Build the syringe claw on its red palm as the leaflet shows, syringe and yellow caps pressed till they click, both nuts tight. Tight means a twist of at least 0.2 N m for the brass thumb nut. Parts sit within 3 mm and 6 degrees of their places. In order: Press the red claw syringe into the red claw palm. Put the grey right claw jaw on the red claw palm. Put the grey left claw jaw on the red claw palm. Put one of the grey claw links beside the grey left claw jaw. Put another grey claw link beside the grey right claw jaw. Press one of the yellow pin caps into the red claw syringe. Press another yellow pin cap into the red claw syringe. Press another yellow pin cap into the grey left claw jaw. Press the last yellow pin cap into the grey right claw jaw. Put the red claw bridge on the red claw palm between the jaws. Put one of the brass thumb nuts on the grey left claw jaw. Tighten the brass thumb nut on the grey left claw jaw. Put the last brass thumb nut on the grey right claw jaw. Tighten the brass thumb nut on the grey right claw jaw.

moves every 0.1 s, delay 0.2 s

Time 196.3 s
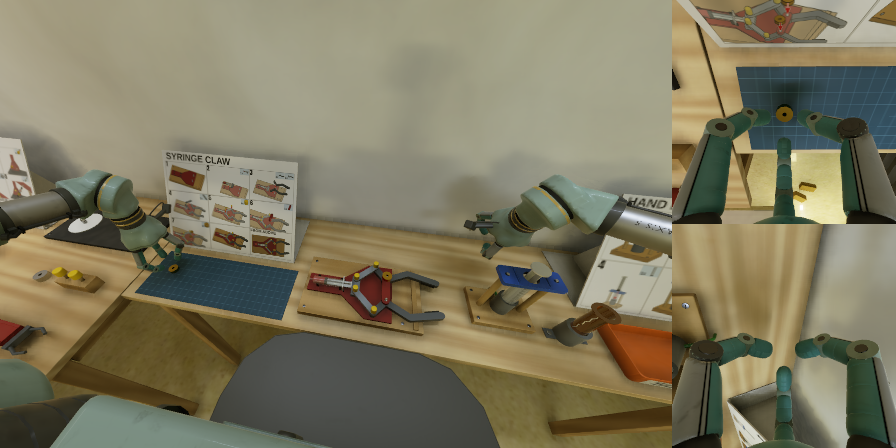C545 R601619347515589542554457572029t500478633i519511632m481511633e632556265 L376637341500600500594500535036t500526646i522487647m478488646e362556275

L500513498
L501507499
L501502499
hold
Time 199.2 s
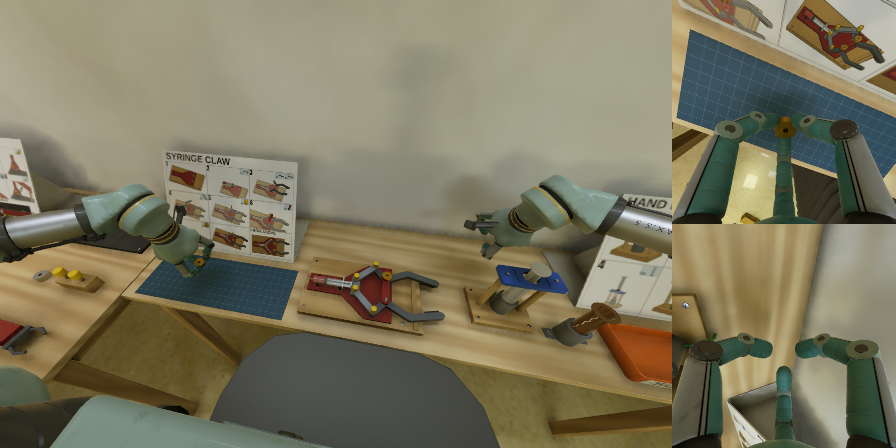C545 R601619347515589542554457572029t500478633i519511632m481511633e632556265 L404630335495598521574489566019t500518646i514492645m484491646e361556272

L535490492508487498500
L548487490511483497500
L550487492510482496500
L551489496509482494500
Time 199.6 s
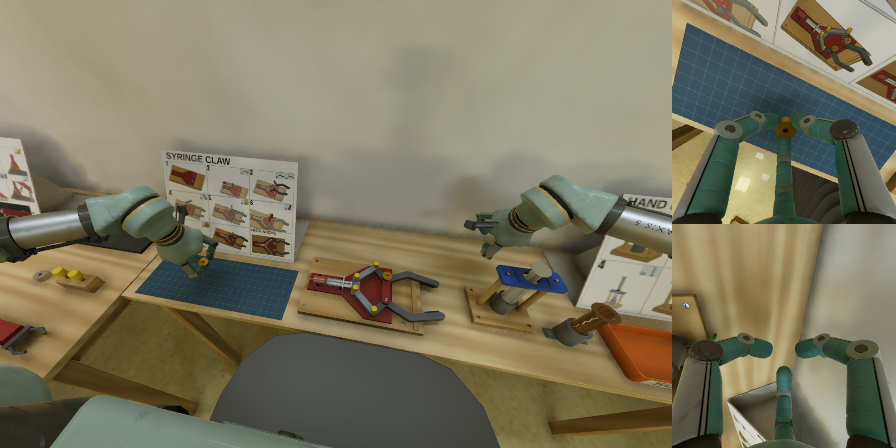C545 R601619347515589542554457572029t500478633i519511632m481511633e633556265 L412628334495596527567484573019t500518646i514492645m484491646e363555276

L552491501507481492500e527492545
L553494507504481490500
L552496512501482489500
L552499511499482488500
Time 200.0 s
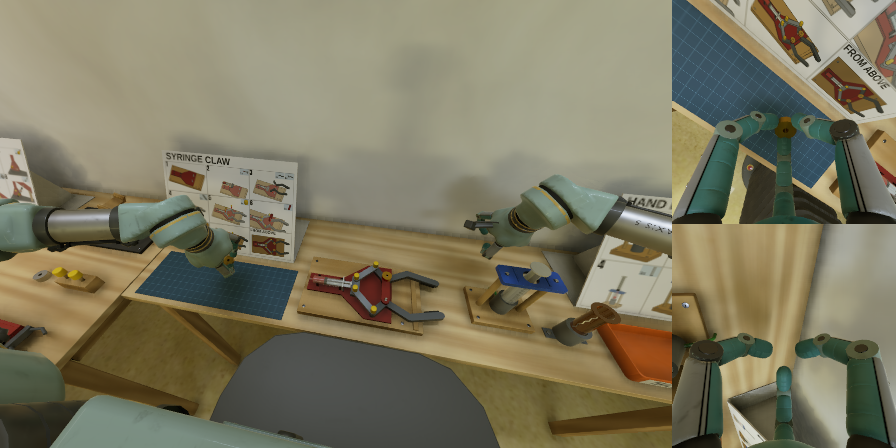C545 R601619347515589542554457572029t500478633i519511632m481511633e632556265 L431624334494593536546470584019t500518646i514492645m484491646e372553292

L551499506498482487500
L550499497497483487500i483508491
L548498488497483488500
L547498477497483488500
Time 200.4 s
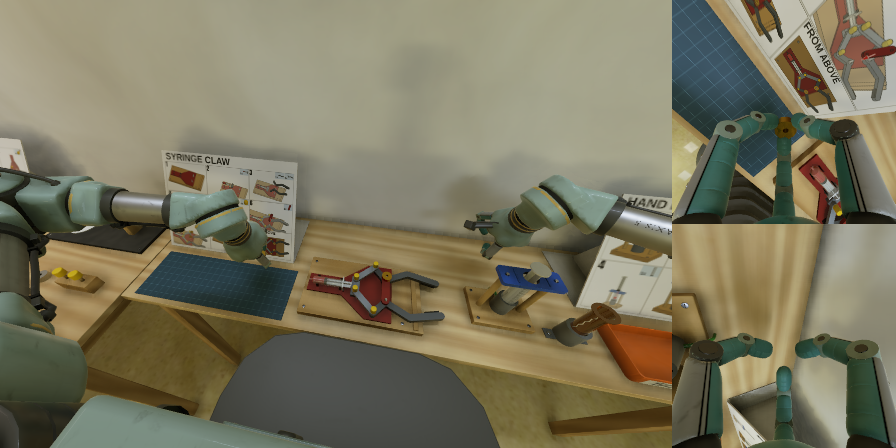C545 R600619347515589542554457572029t500478633i519511632m481511633e632556265 L451624337501594534519466592019t500518646i514492645m484491646e384555306

L547498470496482489500e536509526
L547498468495482490500
L548498470494482491500
L549498475493481493500
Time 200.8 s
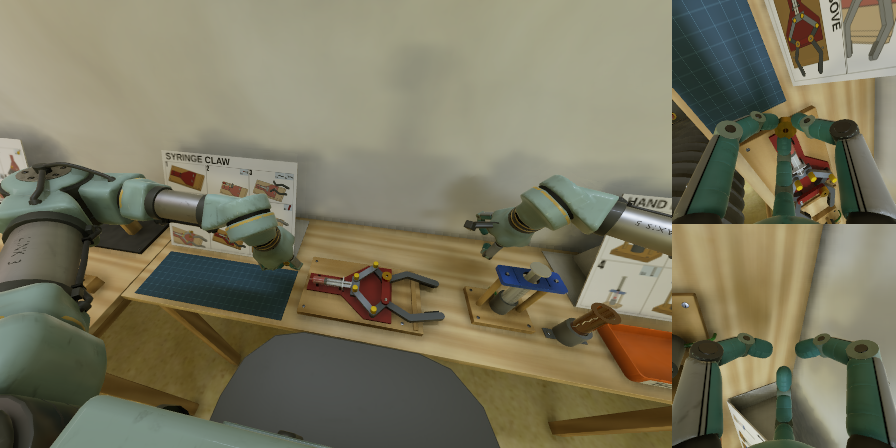C545 R600619347515589542554457572029t500478633i519511632m481511633e632556265 L470624329507595531493470595019t500518646i514492645m484491646e398559316

L549498480492481495500
L549498485491481497500
L549499488490481498500
L548499490490481499500
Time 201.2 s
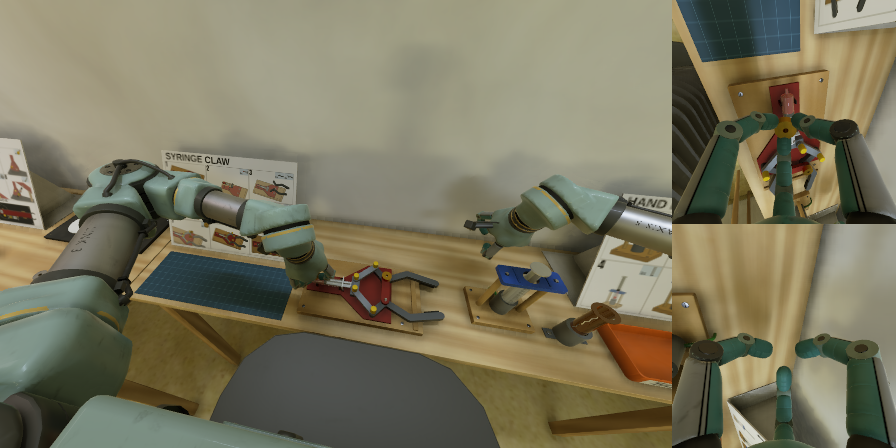C545 R600619347515589542554457572029t500478633i519511632m481511633e632556265 L488624320508597524467480592019t500518646i514492645m484491646e419564325

L548499491491481500500
L546498491492482500500
L544499491492483500500
L539499492493484501500
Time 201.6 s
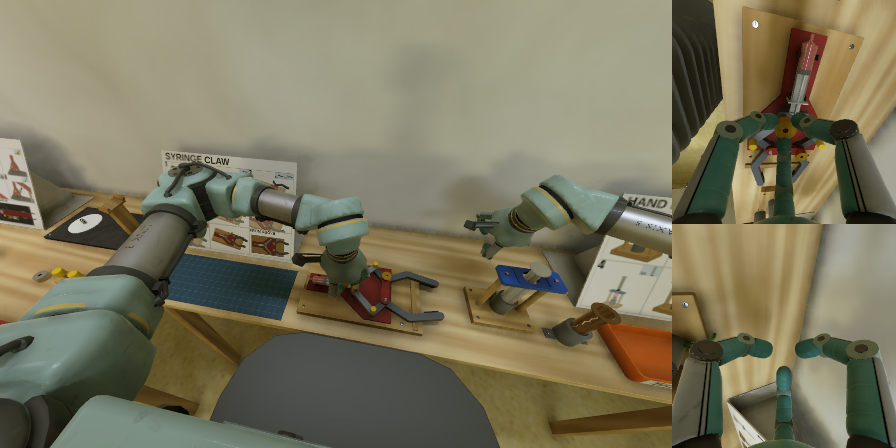C545 R600619347515589542554457572029t500478633i519511632m481511633e632556265 L507624317504599513445492583019t500518646i514492645m484491646e440568329

L535499493494485501500t500488495i482507490
L530500494495488501500
L525503495496490501500
L517508496497493500500
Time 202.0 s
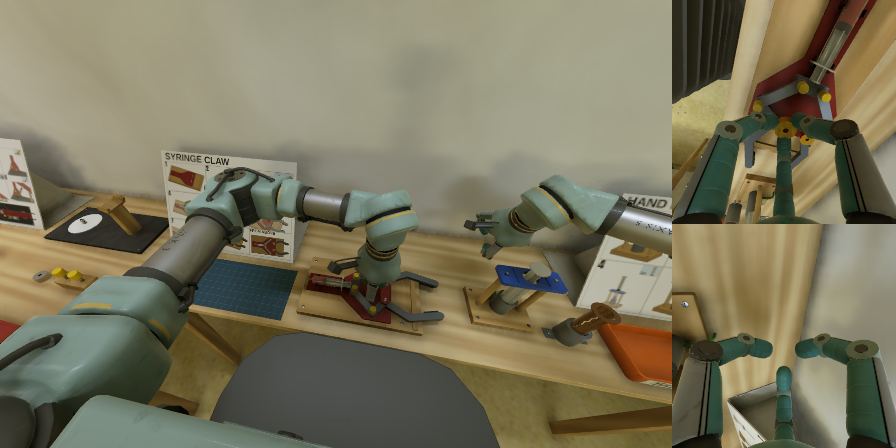C545 R600619347515589542554457572029t500478633i519511632m481511633e632556265 L522624314501600504428498570019t500518646i513492645m484491646e455571328

L509512497498496500500
L503511499
L500508499500499500500t500489494i484508490m518509490
hold
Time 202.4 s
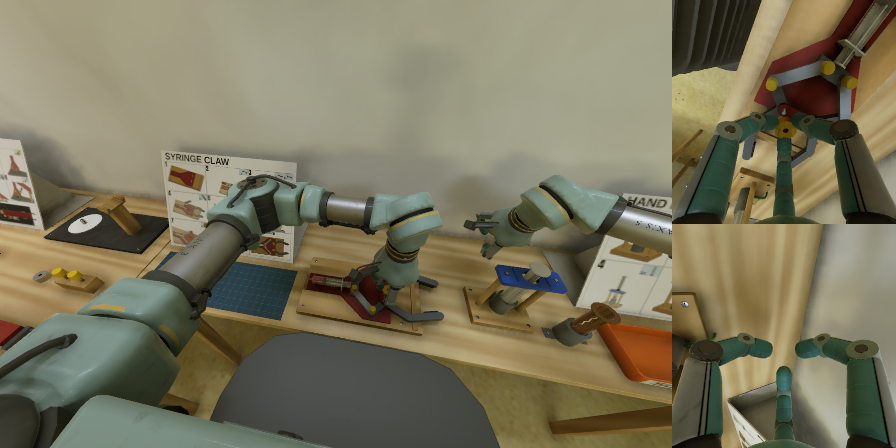C545 R600619347515589542554457572029t500478633i519511632m481511633e631556265 L528628313500600500423500564019t500518646i513491645m484491646e460574327

hold
hold
hold
hold
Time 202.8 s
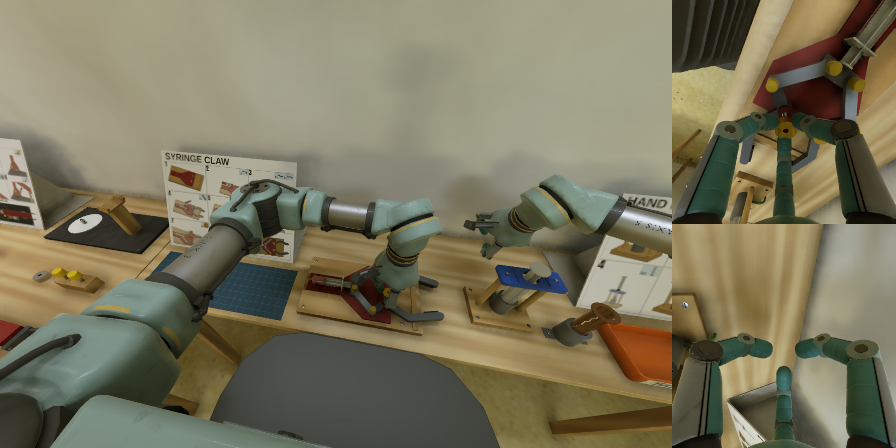C545 R600619347515589542554457572029t500478633i519511632m481511633e632556265 L529629313500600500422500563019t500518645i513492645m484491646e460575326

L498499500
L497499500m519509489
hold
hold
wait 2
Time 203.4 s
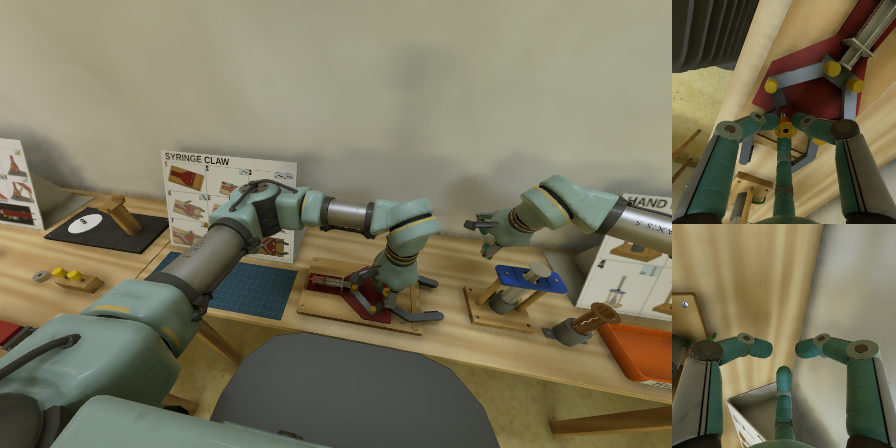C545 R600619347515589542554457572029t500478633i519511632m481511633e632556265 L528629313500600500422500563019t500518645i513492645m484491646e460575326

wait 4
L499502498
L498506497
L498509497
L498509498
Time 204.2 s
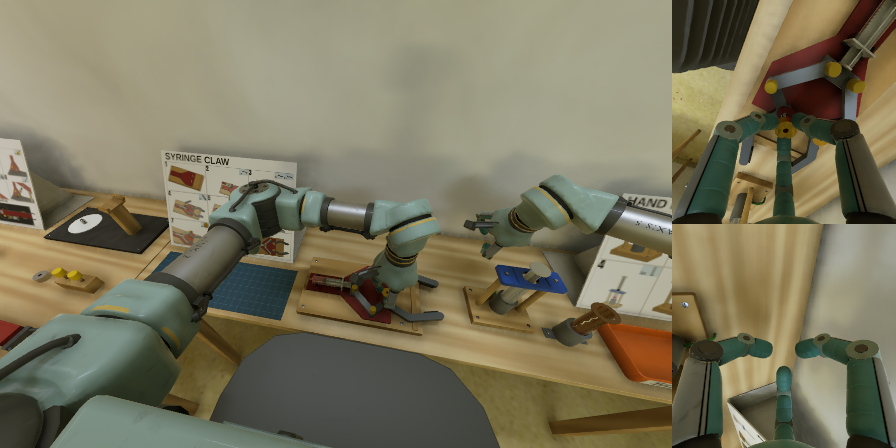C545 R600619347515589542554457572029t500478633i519511632m481511633e632556265 L528631313500600500422500563019t500518645i513492645m484491645e460576326

L498507499
L499504499
L499502499
hold
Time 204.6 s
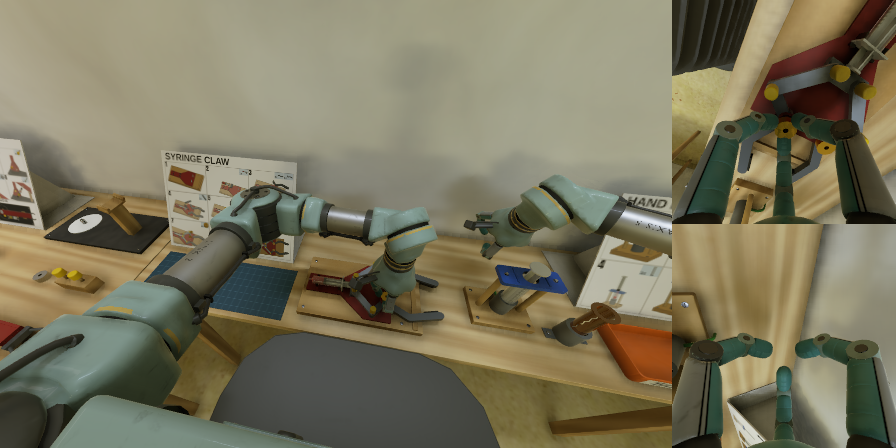C545 R600619347515589542554457572029t500478633i519511632m481511633e632556265 L528634312500600500423500563019t500518645i514492645m484491645e459578326

hold
L498500500500522500500
L498500500500544500500
L498499500500559500500
L498499500500561500500
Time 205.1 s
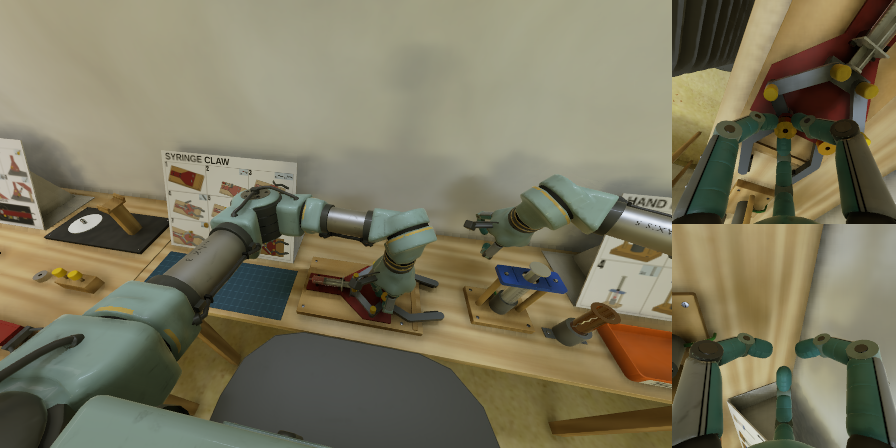C545 R600619347515589542554457572029t500478633i519511632m481511633e632556265 L528634312500600500433500575019t500518645i514492645m484491645e459576327

L498500501500561500500t499489496i483509490
L499500501500561500500
L499499501500561500500
L499500501500561500500
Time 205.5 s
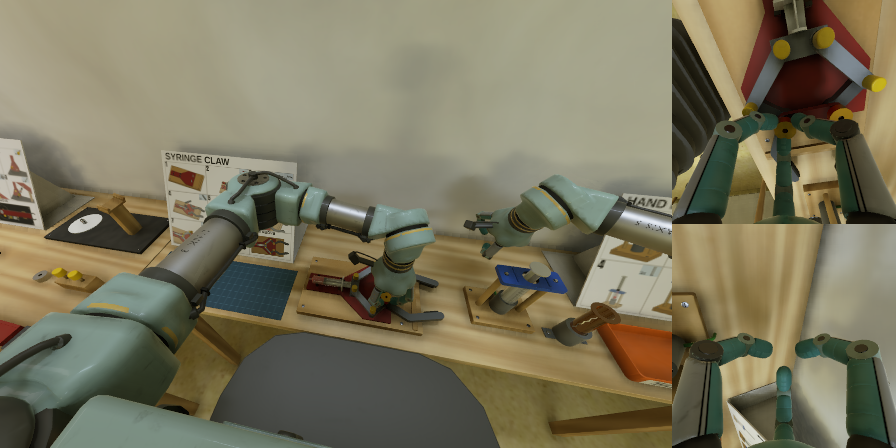C545 R600619347515589542554457572029t500478633i519511632m481511633e632556265 L528634313500600500507500600019t500518645i514492645m484491645e459567328

L500500501500560500500
L500500501500560500500
L500499501500561500500
L500499500500561500500
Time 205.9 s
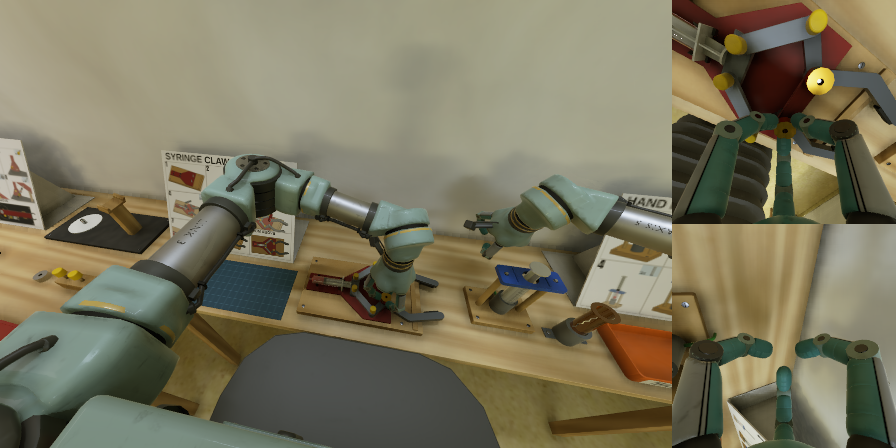C545 R600619347515589542554457572029t500478633i519511632m481511633e632556265 L528634313500600500576500565019t500518646i514492645m484490645e461560328

L500500500500561500500
L501500500500561500500e505490499
L501500500501561500500
L501499499501561500500
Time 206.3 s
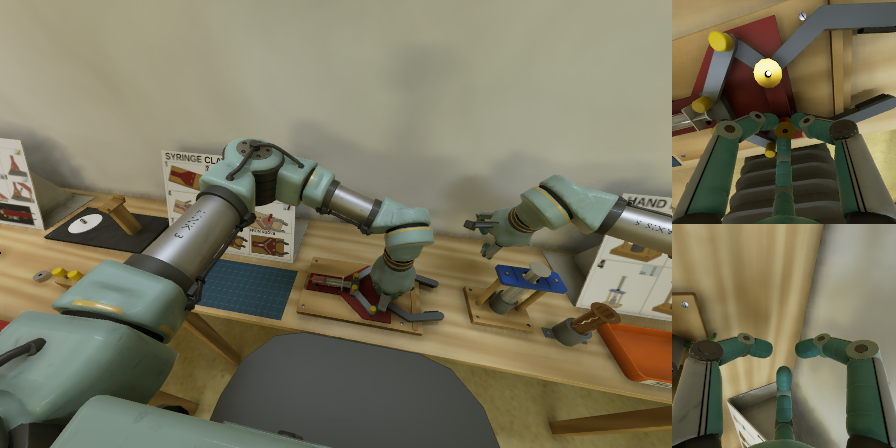C545 R600619347515589542554457572029t500478633i519511632m481511633e632556265 L528634313500600500600500490019t500518646i514492645m484491645e463554328

L501500499500561500500
L500500499500561500500
L500499498500561500500
L500499498500560500500
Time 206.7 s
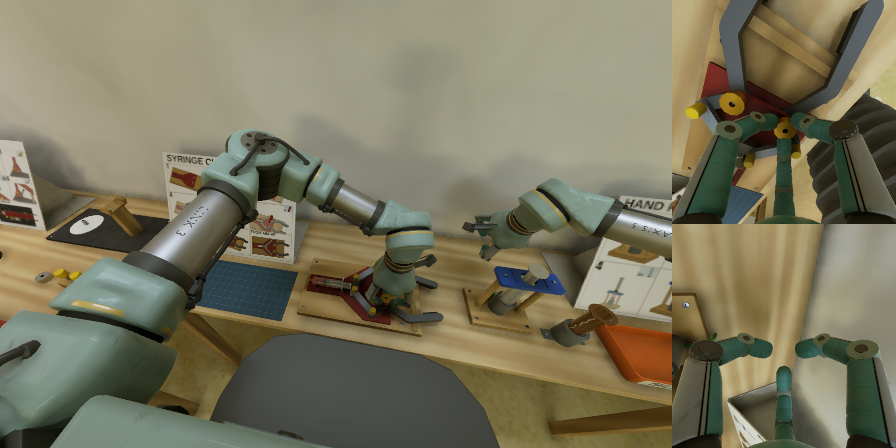C545 R600621347515589542554457572029t500478633i519511632m481511633e632557265 L529636313499600500562500422019t500518646i513492645m484491645e465550327

L500499498500560500500
L499500498500561500500
L499500498500561499500
L499500498500561500500t499492496i487506493m515507492
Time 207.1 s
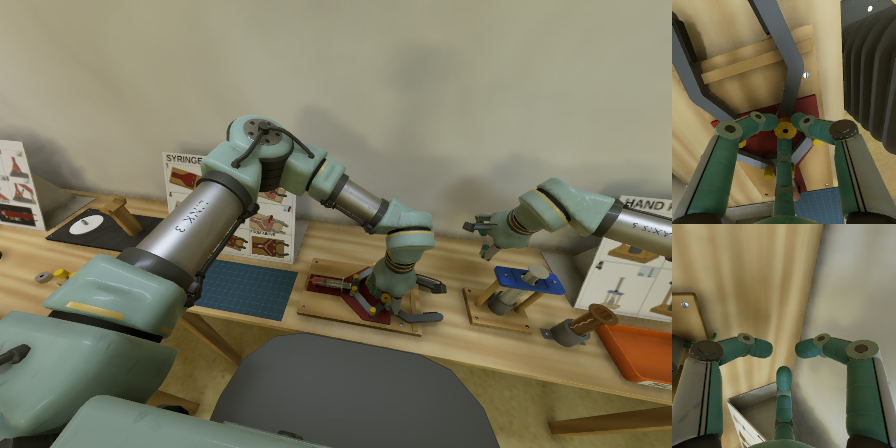C545 R600620347515589542554457572029t500478633i519511632m481511633e632557265 L529636313500600500488500401019t500518646i513492645m484491645e467545326

L499499498500561500500t500497499i495502498m505502498e502497498
L498500498500557500500t500501500i501500500m499500500
L498500498500539500500t500502500i502499500m498499500
Lt500503500i503499500m498498500
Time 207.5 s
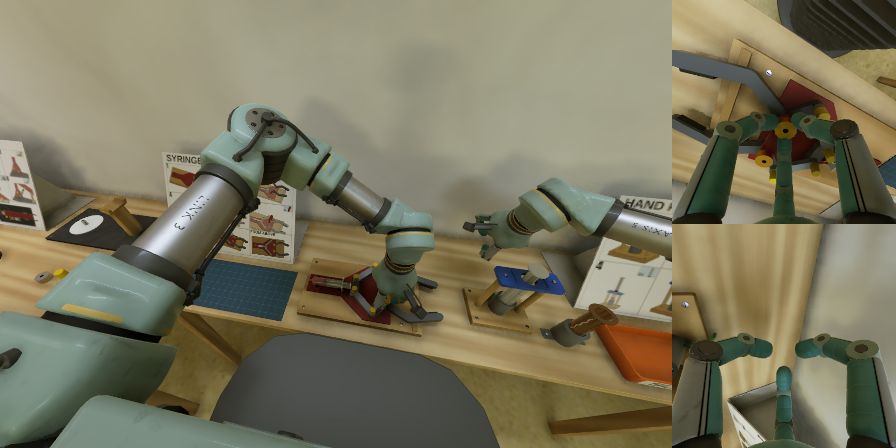C545 R600619347515589542554457572029t500478633i519511632m481511633e632557265 L529635313500600500420500440020t500519646i513492645m483491646e468542325

Lt500503500i503499500m498498500
Li502499500
Lt500502500i503498500m500499500
L499498499500488500500i503498500m500499500
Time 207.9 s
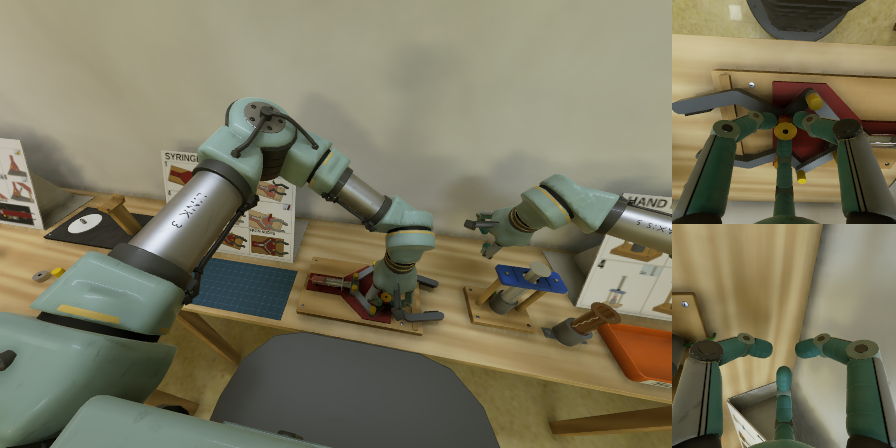C545 R600619347515589542554457572029t500478633i519511632m481511633e631556265 L528634312500600500408500461027t500522646i517490645m480489646e469541325

L499498499500467500500i503498501m499499501
L499498500500449499500t500501500
L499499500500441499500i502499501
L498499500500439500500
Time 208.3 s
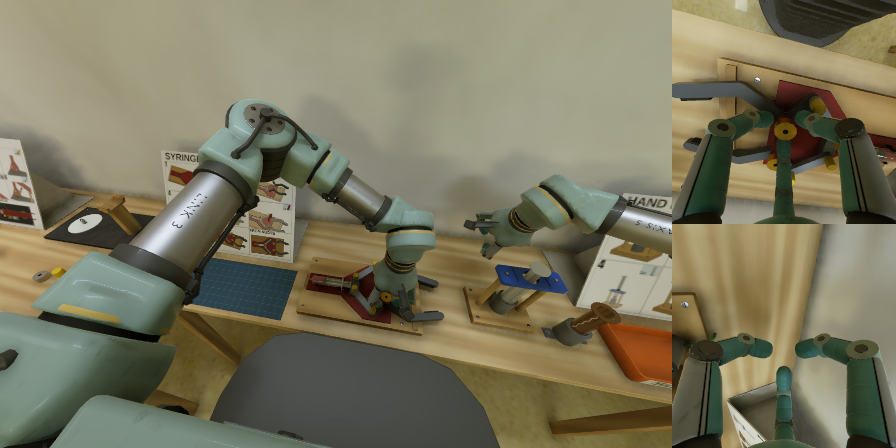C545 R600619347515589542554457572029t500478633i519511632m481511633e631556265 L529634312500600500427500431031t500524646i520488646m479488646e468542325

L498499499500439500500
L499499499500439500500
L499499499500439500500
L499499499500439500500
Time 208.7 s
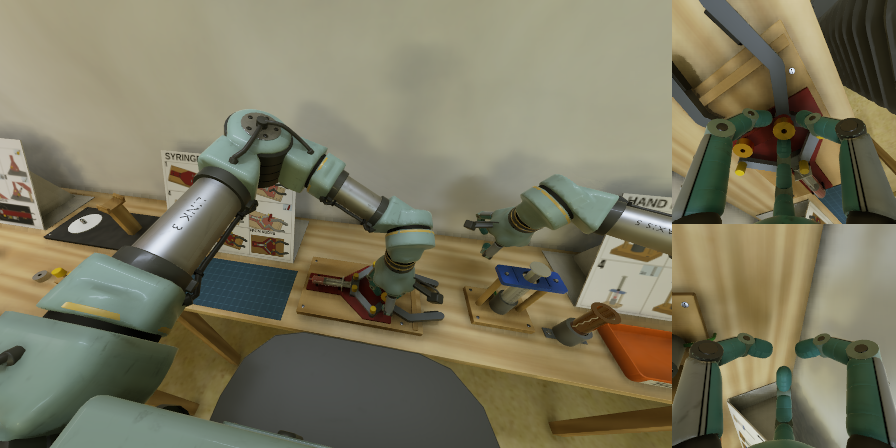C545 R600619347515589542554457572029t500478633i519511632m481511633e632556265 L528634312500600500499500400032t500524646i521488646m479488647e466546326

L499498499501439500500
L498499499501439500500
L498499499501439500500
L499499500500439499500
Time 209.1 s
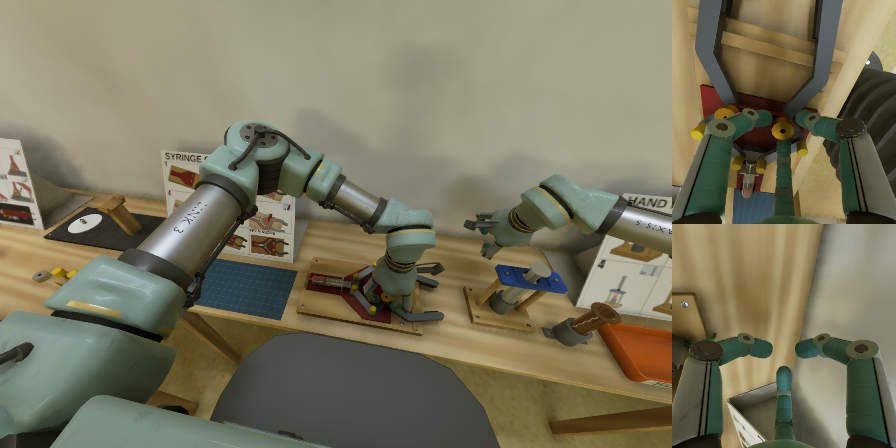C545 R600619347515589542554457572029t500478633i519511632m481511633e632556265 L528634312499600500571500430032t500524646i521488646m479488647e465550327

L499499499500439499500
L499499499500439500500
L499499499500439500500
L499499500500439500500e495519501
